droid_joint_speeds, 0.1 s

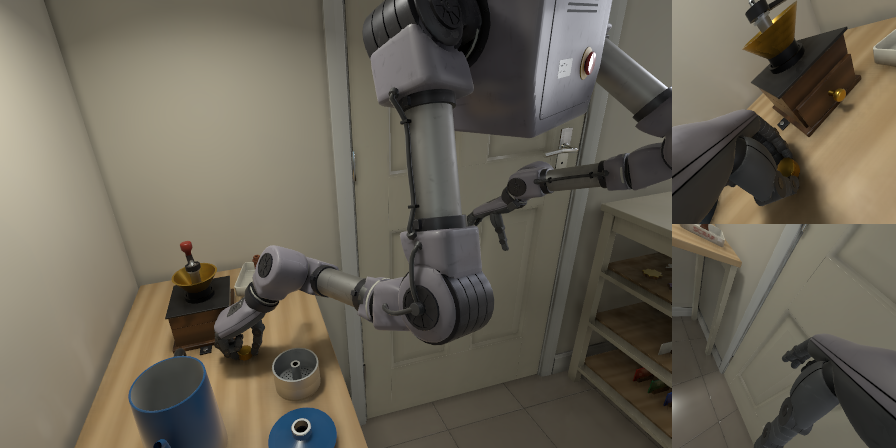R joints -59 -3 131 0 -35 -3, 147 -263 850, 0 0 -100, 100 0 0, 96, tips 15 -12 123, 26 105 124, 5 106 125, -16 106 122, -40 102 103. L joints -26 15 106 -19 -58 62, 313 414 816, 0 0 -100, -71 -71 0, 21, tips 15 -27 124, 22 -63 125, 5 -62 125, -11 -40 64, -27 -38 58. Torso joints 553. Base. Camera -295 679 1360, 68 -61 -41, -69 -72 -7

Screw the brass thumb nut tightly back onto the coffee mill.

[0.01, 0.01, 0.00, 0.00, 0.00, 0.01, 0.00, 0.000, 0.000, 0.000, 0.000, 0.000, 0.000, 0.000, 0.000, 0.000, 0.000, 0.000, 0.000, 0.000, 0.000, 0.000, 0.01, 0.07, 0.41, 0.08, -0.51, 0.04, 0.94, 0.001, -0.019, -0.011, -0.010, 0.018, -0.008, 0.000, 0.017, -0.014, 0.000, 0.000, -0.017, 0.000, 0.000, 0.000, 0.000, 0.000, 0.000, 0.00]
